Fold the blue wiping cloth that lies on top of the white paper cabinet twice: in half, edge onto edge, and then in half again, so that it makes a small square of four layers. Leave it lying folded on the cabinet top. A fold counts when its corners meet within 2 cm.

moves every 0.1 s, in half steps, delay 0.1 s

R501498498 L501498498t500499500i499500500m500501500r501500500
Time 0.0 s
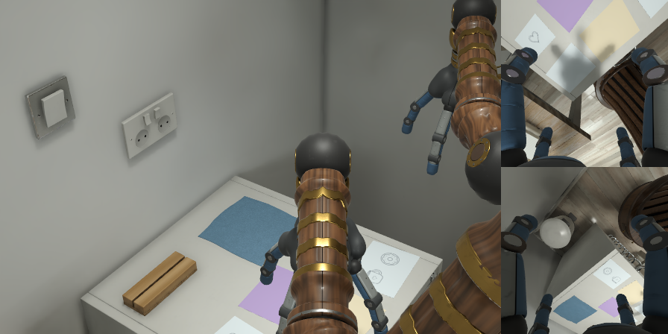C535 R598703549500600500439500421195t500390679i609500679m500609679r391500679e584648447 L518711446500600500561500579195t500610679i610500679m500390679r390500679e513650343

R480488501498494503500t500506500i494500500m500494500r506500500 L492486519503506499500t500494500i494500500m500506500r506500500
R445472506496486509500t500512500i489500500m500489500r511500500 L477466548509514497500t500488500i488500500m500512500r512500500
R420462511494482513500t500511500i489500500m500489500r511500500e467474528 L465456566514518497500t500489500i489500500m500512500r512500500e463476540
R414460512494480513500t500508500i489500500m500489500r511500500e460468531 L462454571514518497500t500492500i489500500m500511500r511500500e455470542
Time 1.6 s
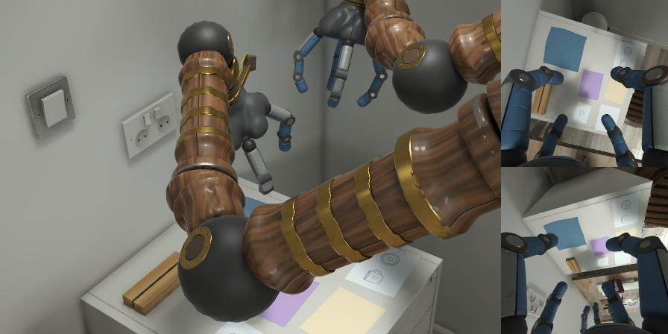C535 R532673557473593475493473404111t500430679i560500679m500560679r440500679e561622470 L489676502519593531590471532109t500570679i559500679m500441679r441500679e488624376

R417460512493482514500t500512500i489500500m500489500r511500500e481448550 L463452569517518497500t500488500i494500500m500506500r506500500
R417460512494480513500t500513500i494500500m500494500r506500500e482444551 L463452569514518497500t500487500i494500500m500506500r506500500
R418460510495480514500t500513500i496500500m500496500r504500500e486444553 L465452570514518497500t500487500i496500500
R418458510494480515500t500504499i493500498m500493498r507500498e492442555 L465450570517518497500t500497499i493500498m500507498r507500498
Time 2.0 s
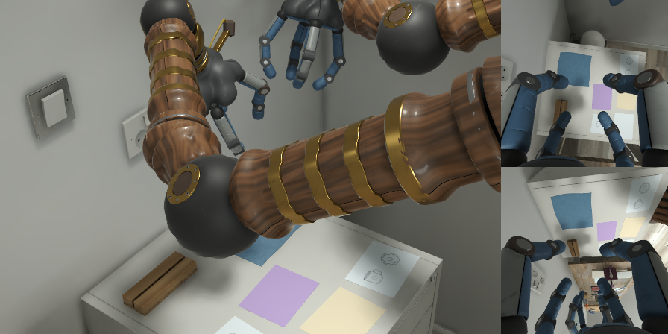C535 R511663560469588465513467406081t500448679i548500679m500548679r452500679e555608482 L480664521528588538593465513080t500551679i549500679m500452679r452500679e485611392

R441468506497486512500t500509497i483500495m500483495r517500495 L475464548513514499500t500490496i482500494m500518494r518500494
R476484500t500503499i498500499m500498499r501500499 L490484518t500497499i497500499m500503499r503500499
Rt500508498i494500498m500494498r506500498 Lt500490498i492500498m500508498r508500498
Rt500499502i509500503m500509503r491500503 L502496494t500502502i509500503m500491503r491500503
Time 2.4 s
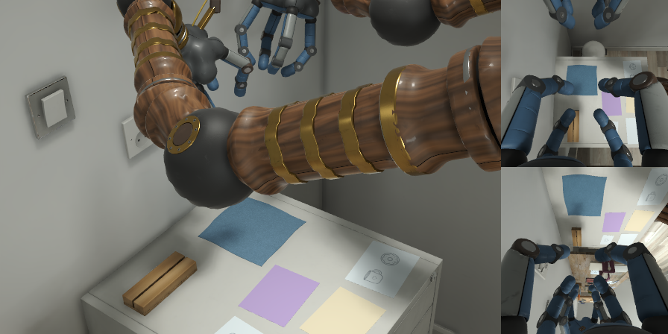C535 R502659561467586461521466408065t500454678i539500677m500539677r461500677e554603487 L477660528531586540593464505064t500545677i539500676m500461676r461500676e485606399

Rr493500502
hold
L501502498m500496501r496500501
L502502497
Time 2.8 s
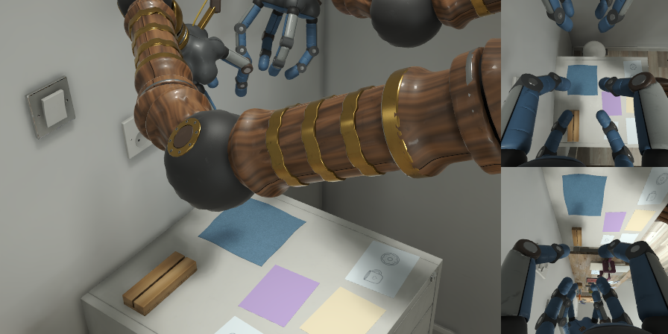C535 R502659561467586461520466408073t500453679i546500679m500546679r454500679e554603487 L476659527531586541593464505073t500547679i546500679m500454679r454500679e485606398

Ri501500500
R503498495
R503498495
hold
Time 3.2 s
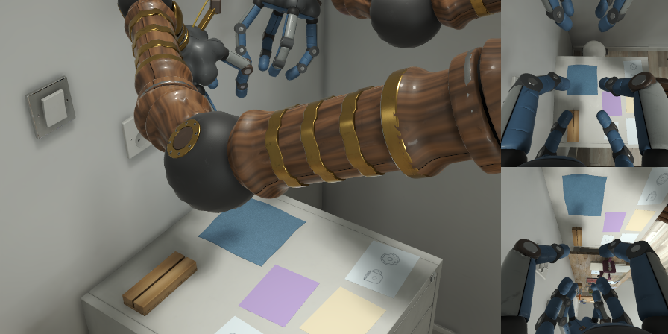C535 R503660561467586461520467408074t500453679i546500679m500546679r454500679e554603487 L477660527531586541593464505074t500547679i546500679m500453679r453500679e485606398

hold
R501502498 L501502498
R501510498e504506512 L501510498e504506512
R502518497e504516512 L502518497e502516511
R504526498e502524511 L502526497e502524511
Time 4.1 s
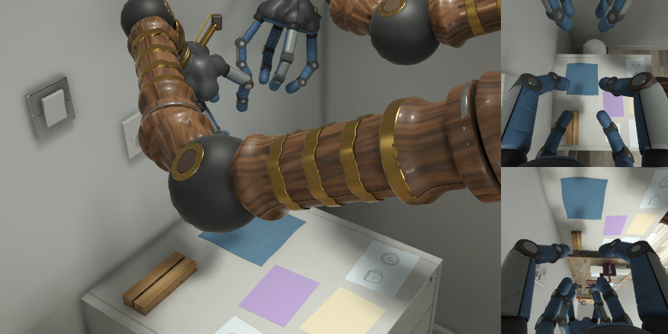C535 R502668561467586461520466408074t500453679i547500679m500546679r454500679e554612487 L476668527531586541593464505074t500547679i546500679m500453679r453500679e485615398

R502540497e504536512 L501540498e504534512
R501536498e504534512 L501538498e502534511
R501536498e502534511 L504538498e502534511
R501534498e502534511 L502534497e503534509
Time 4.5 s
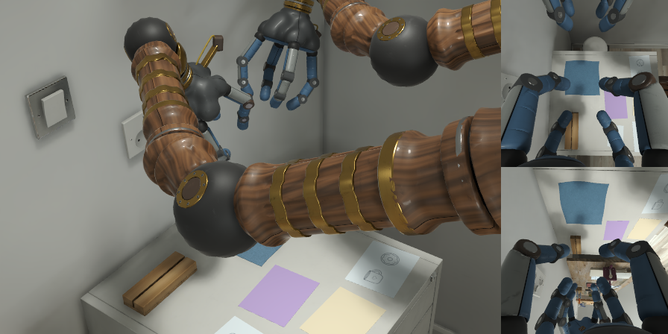C535 R503678561467586461520466408074t500453679i547500679m500546679r454500679e555621487 L476678527531586541593464505074t500547679i546500679m500453679r453500679e486624398

R502536497e502534511 L502534497e503534509
R502536497e502534511 L502536497e503534509
R502534497e502534511 L501536498e502534511
R501536498e504536512 L501538498e502534511
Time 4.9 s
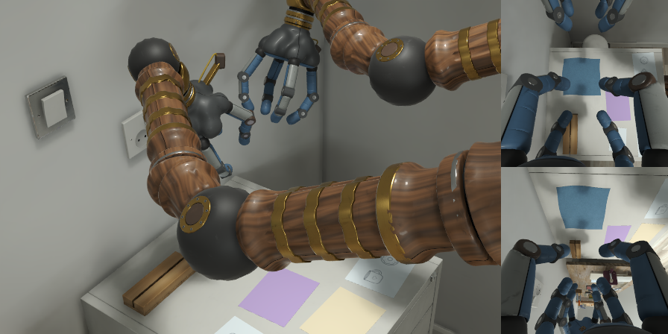C535 R503687561467586461520466408074t500453679i547500679m500546679r454500679e555629487 L477687527531586541593464505074t500547679i546500679m500453679r453500679e486632398

R501538498e504536512 L502538497e503534509
R504538498e502534511 L502536497e503534509
R504536498e502532511 L501534498e502534511
R501534498e502534511 L503536499e502534511
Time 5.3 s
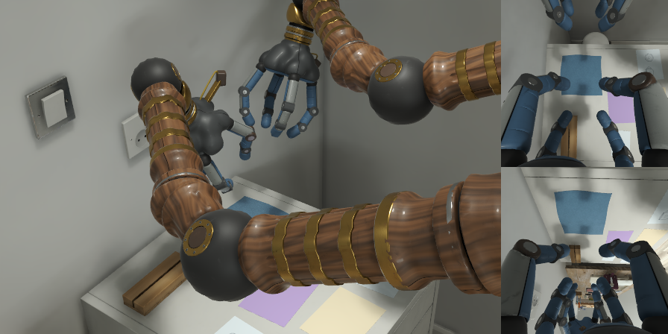C535 R503696561467586461520466408074t500453679i547500679m500546679r454500679e555638487 L476695527531586541593464505074t500547679i546500679m500453679r453500679e486641398

R501534498e502536511 L502536497e502534508
R502536497e502536511 L502534497e502536508
R502540497e502536511 L501538498e503536509
R501538498e502536511 L501538498e503536509
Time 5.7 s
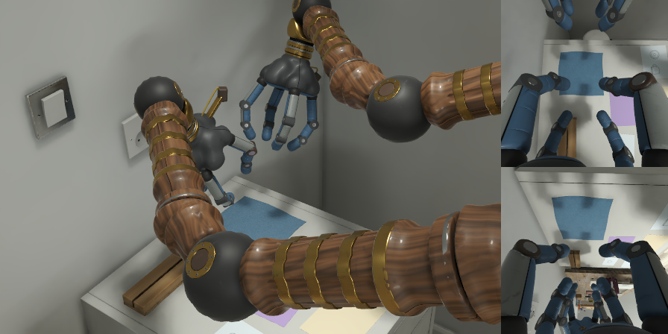C535 R503704561467586461520466408074t500453679i547500679m500546679r454500679e555647487 L476704527531586541593464506074t500547679i546500679m500453679r453500679e486650398

R501538498e502538511 L502540497e503538509
R502540497e503538509 L502540497e503538509
R502538497e503536509 L501538498e503536509
R501536498e502536511 L501536498e503534509
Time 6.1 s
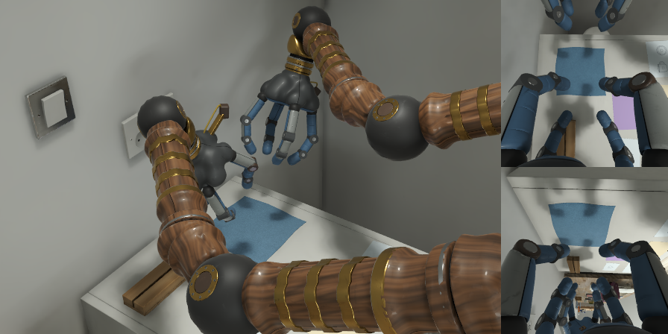C535 R503713561467586461520466408074t500453679i547500679m500546679r454500679e555656487 L476713527531586541593464505074t500547679i546500679m500453679r453500679e486659398

R501534498e502534511 L502534497e502534508
R501536498e502534511 L502534497e502534508
R502538497e503536509 L501538498e503536509
R504536498e503536509 L501538498e503536509
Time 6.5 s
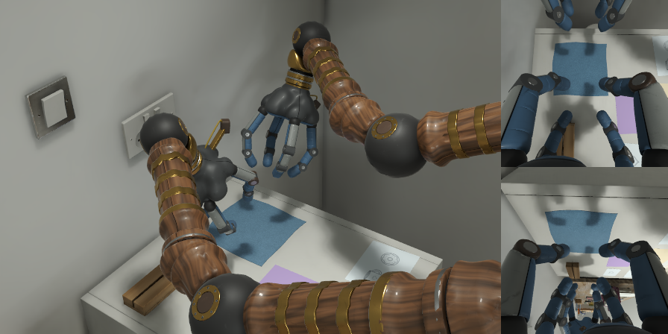C535 R502722561467586461520466408074t500453679i547500679m500546679r454500679e555664487 L476721527531586541593464505074t500547679i546500679m500453679r453500679e486667398

R501534498e502534511 L503536499e503534509
R501536498e502534511 L503534499e503534509
R501536498e503536509 L501536498e503534509
R501536498e503536509 L502536497e502536508
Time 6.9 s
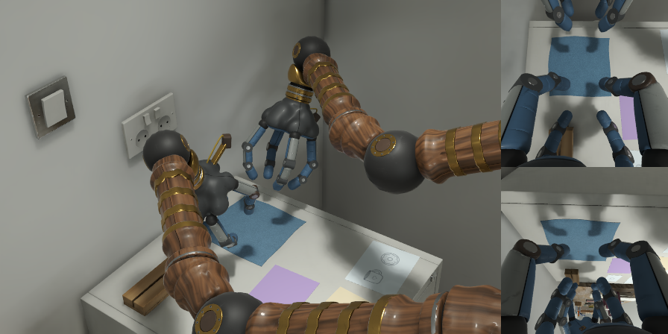C535 R503730561467586461520466408074t500453679i547500679m500546679r454500679e555673487 L477730527531586541593464505074t500547679i546500679m500453679r453500679e486676398

R502534497e500534510 L502532497e502534508
R502528497e499530509 L501528498e500532507
R501518498e499524509 L501520498e499524509
R503512499e502514511 L501512498e502514508
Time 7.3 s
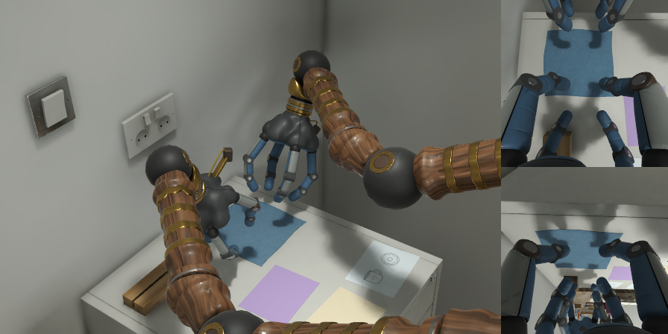C535 R503738561467586461520466408074t500453679i547500679m500546679r454500679e554681487 L477738527531586541593464505074t500547679i546500679m500453679r453500679e485684398

hold
hold
L502500497
hold
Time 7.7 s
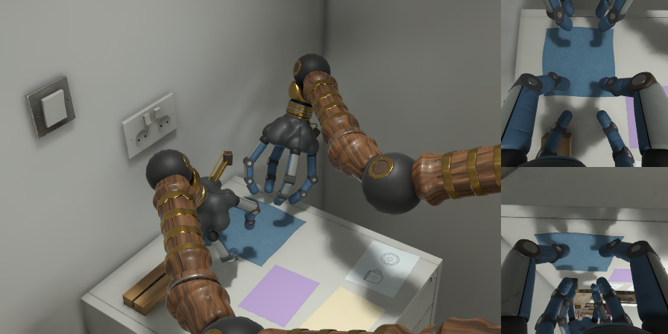C535 R503739561467586461520466408074t500453679i547500679m500546679r454500679e554683487 L476739527531586541593464505074t500547679i546500679m500453679r453500679e485686398

hold
R488508492 L511510522
R477518487499500502500 L523518545
R473524486499498502500 L531522555
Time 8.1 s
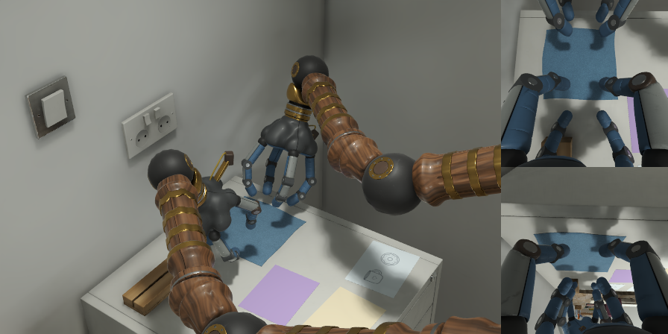C535 R501741560467586461520466408074t500453679i547500679m500546679r454500679e554683487 L478741530531586541593464505074t500547679i546500679m500453679r453500679e486686400

R476524489 L527522550500498500500
R486522493 L517522528
R496520495 L506522506
R501518496 L502518497
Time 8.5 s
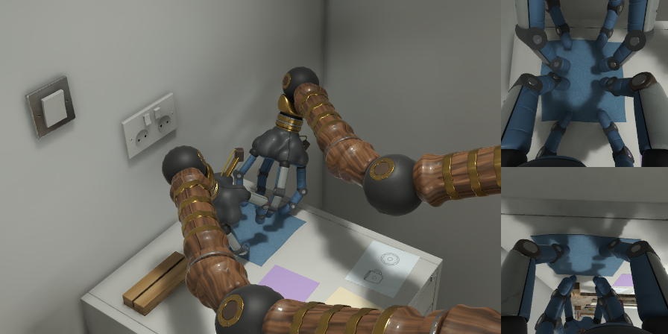C535 R496746558467586460521466408074t500453679i547500679m500546679r454500679e555684487 L482746539531586540593463506074t500547679i546500679m500453679r453500679e492684410

R501514496 L502514497
R502510497 L502508497
Rt500499500
Rt500499500i503498501
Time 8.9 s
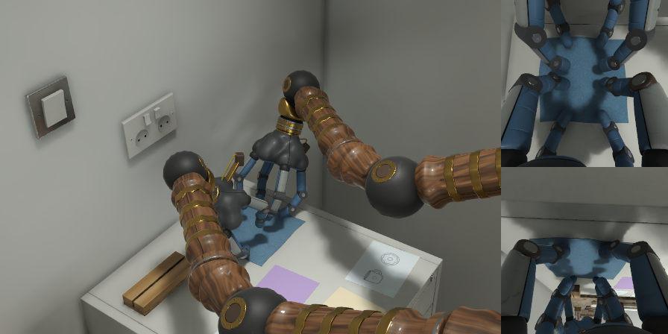C535 R496748558466586461521467408072t500454678i544502678m500546679r454500679e555685487 L482748539531586541593464506072t500547679i546500679m501455678r455501678e493685411

Ri504498501 L503506499m498498501
R502508497t500501501i500498501m500496500r502500500 Lt500497500i498500500m498501501r501498501
R502510497499500497500t500503501i497498501m500494500r505500500 L502508497t500495500i496500500m499503501r503498501
R504512498t500504501 L502512497499500502500i496500500m499503501r503498501
R504512498502500497500t500504501i497498501m500494500r505500500 L501512496496500502500t500495500i496500500m499503501r503498501
R504512498502500497500t500503501i497499501m500494500r505500500 L502510497496502502500t500495500i496500500m498502501r502498501
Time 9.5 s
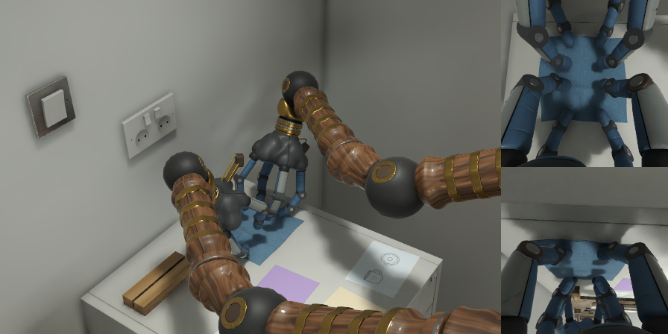C535 R497749559467587462521468408060t500461678i539502678m500541679r458500679e556685487 L482749539530587540593465507061t500542679i543500679m502461678r461502677e493684411

R504512498502500497500t500503501i497499501m500494500r505500500 L501510496496502502500t500495500i496500500m498502501r502498501
R506512499502500497500t500503501i497498501m500494500r505500500 L502510494495500504500t500495500i496500500m498502501r502498501
R506512499502502497500t500503501i498498501m500494499r505500500 L502510494495500504500t500495500i496500500m498501502r501498502
R506512499502502494500t500502501i498498501m500494499r505500500 L499508494496500502500t500495500i496500500m497501502r501498502
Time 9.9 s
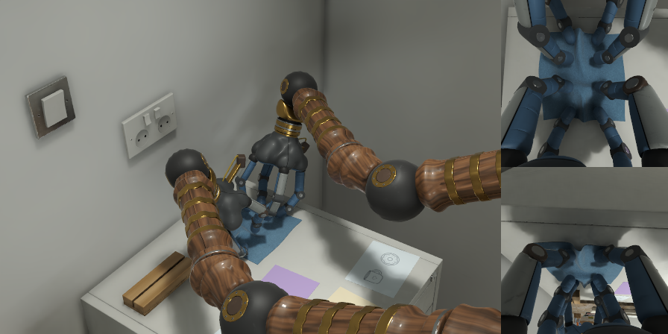C535 R497749559469588465520470407048t500467678i533502678m500534679r463500679e556686486 L481750538528588537594467507050t500536679i539500679m503467677r467502677e493683412

R504512498502500494500t500502501i498498501m500494499r505500500 L499508494496500502500t500495500i496500500m497501502r501497502
R503510499502500497500t500502502i499498502m500495500r505500500 L499510494496500502500t500495500i496500500m497501502r501497502
R506510499502500497500t500501502i499498502m500496501r505500500 L501508496496500502500t500495500i496500500m497501502r501497502
R506512499502500497500t500502502i498498502m500496501r505500500 L501508496495500504500t500495500i495500500m497501502r501497502
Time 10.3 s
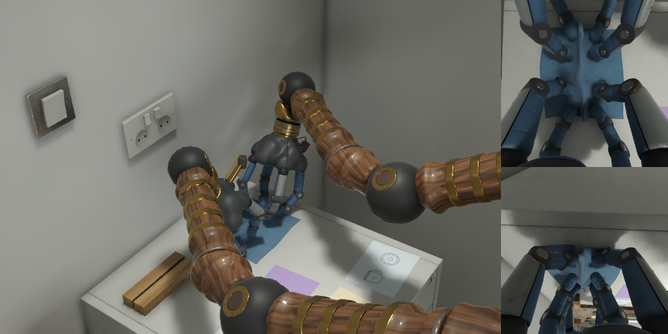C535 R497750560471590468519473406033t500474677i527502677m500527679r469500679e556687485 L481751538526590534595470508035t500529679i533500679m503474677r473503677e494682414

R506512499503500495500t500502501i498498501m500495500r505500500 L502510494495500504500t500495500i495500500m497501502r501497502
R506512499503500495500t500502502i498498502m500494500r505500500e499498502 L502510494496500502500t500495500i495500500m497501502r501497502
R504512498502500497500t500501502i498498502m500494500r505500500 L499510494496500502500t500495500i495500500m497501502r501497502e502490511
R504510498502500497500t500501502i499498502m500494500r506500500 L499510494495500504500t500495500i495500500m497501502r501497502
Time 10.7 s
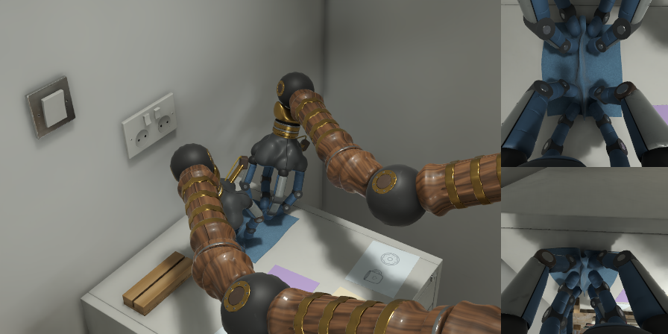C535 R498751561474592471519475405022t500481677i521502677m500522679r474500679e555687484 L480751537524592532596472509025t500523679i528500679m503479677r478503677e494681414

R506512499503500495500t500502501i498498501m500493499r506500499 L499510494495500504500t500495500i495500500m497501502r501497502
Rt500502501i498498501m500493499r506500499 L501510496496500502500t500495500i495500500m497500502r500497502
R504510501502502497500t500501502i499498502m500494499r505500500 L499510494496500502500t500495500i495500500m497500502r500497502
R504510501t500501502i499498502m500495500r504500500 L500510493t500495500i495500500m497500503r500497503
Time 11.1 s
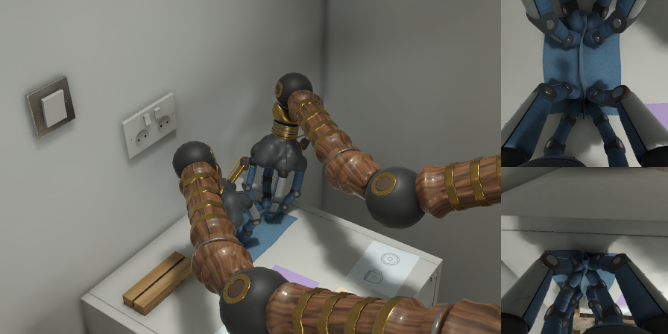C535 R498751561476593474518478404007t500487677i515502677m500514679r482500679e555688483 L480752536522593529596475510011t500516679i522500679m503486676r485503676e494679416

R506510502501500498500t500501502i498498502m500495500r505500500 L498508492t500495500i495500500m497500503r500497503
R506512502t500502502i497497502m500494500r505500500 L498510492t500495500i494500500m498500503r500497503
R506512502t500497502i502497501m500491501r506500500 L497510493t500494499i494500500m497501502r501497502
R508512503t500496501i503496500m501490499r508500499 L497508493t500492499i494500500m497502502r502497502
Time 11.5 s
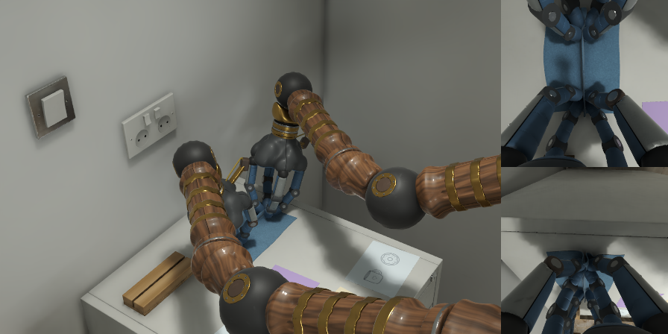C535 R499751562476594475518479404003t500490678i513504679m499512681r484500680e555688483 L479752536521594528596475510004t500513680i517500680m503489677r489503677e493680415

R508510503m501489497r509500498 L497508493t500491498i492500499m497503501r503497501
Rr512501499 L497508493t500489498i491500498m497498500r504497500
Rt500501499i496497498m500487494r514502495 Li489500498r503497500
Rt500510495i484497491m500472485r524502484 Li487500499r500497500
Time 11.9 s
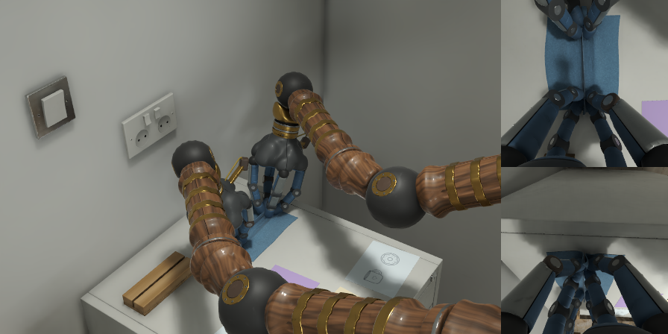C535 R499751562476594474518478404001t500489677i514503678m500510684r487498683e555688483 L479751535521593528596475510003t500512683i516500682m503490679r490503679e493680415

Rt500518489i473497482m499459474r535503472 Li487500497m497501499r502497499
R504506501t500520487i470497479m499457470r538504469 Lt500480490i479500486m497514492r514497491
Rr537504471 Lt500471484i467501475m497526484r526497483
L497508493t500465479i459501467m498533477r534497475
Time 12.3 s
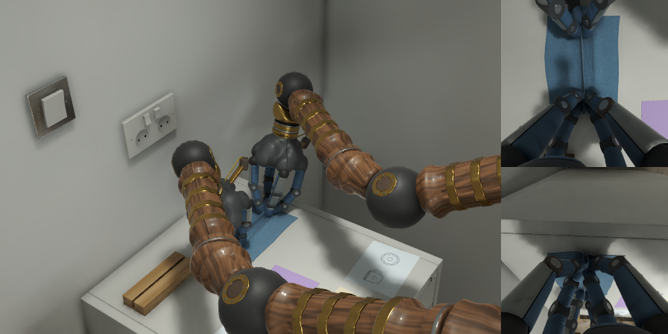C535 R499751562476594474518478404000t500490677i513503677m501507682r488496681e555688483 L479751535522593528596475510003t500511684i512498683m502489678r490503679e493680415

Li461502469
R506502502 L497504493i461502470
R506486502497500501500 L497486493t500467479
R505464503498500503500 L497464493503500499500
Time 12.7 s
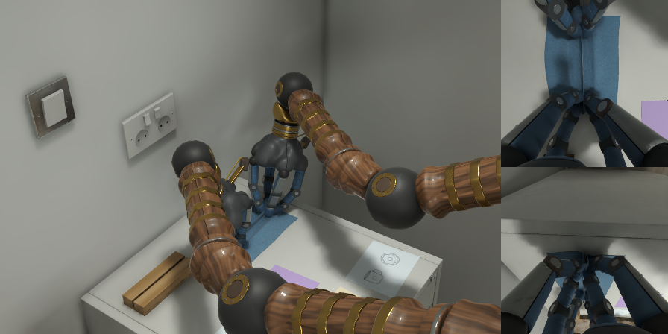C535 R499751562476594474518478404000t500490677i513503677m501507682r488496681e555688483 L479751535522594528596475510001t500510683i512498682m502489678r491502679e493680415

R504438508503500514500e491482499 L493440496514500505500
R503424509505500525500 L492426497523500513500
R498424521509500530500e505506503 L486424507526500518500
R492434533512500532500e521524522 L481432521530500520500e479502467
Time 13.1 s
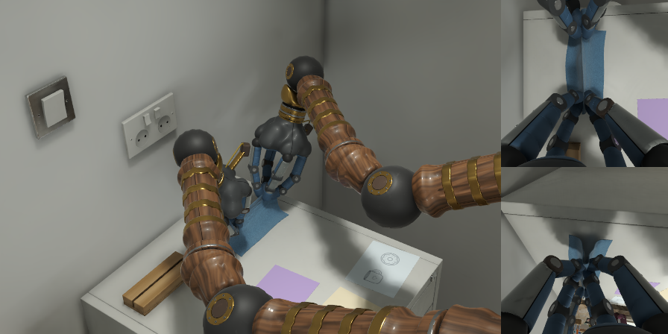C535 R498738564464590475521482404000t500490677i513503677m501507682r488496681e553686481 L478739537516591539598480507001t500510683i512498682m502489678r490502679e488681408

R489452545511498534500e532532534 L476450532530502520500e487502477
R485466550512498535500e539534539 L473464537529504522500
R486484546516498533500e546548529 L475482534526502525500
R491494535520500531500e549558516 L479492524524500526500
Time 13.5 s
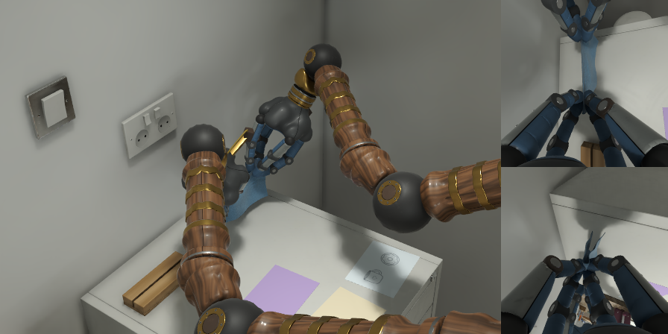C535 R493729573444581483526497403000t500490677i513503677m501507682r488496681e559692486 L473729546503582557600495502001t500510683i512498682m502489678r490502679e485682402

R497496519513502521500e534542506 L487498508515498517500m498532477
hold
R505496503502502504500
hold
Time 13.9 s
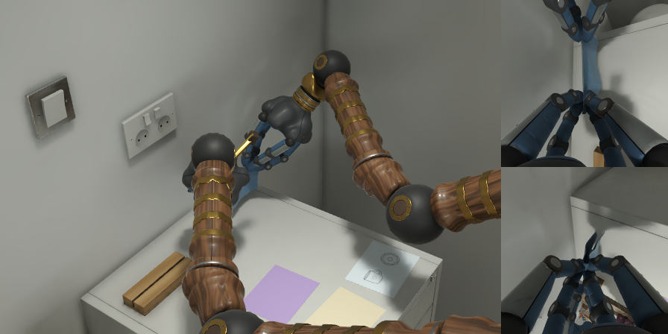C535 R491729576435575488526507404000t500490677i513503677m501507682r488496681e566701487 L471728549495577564600504502001t500510683i512498682m502489678r490502679e485685400

hold
hold
hold
hold
